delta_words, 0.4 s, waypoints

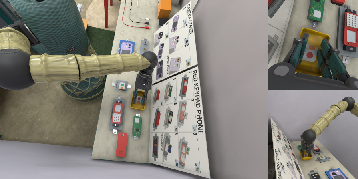R 84 700 220, -11 80 -59, -98 -1 17, 33. Camera 738, 7 93 37, 100 -8 0

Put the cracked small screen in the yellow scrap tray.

R down 4 cw 1 open 15
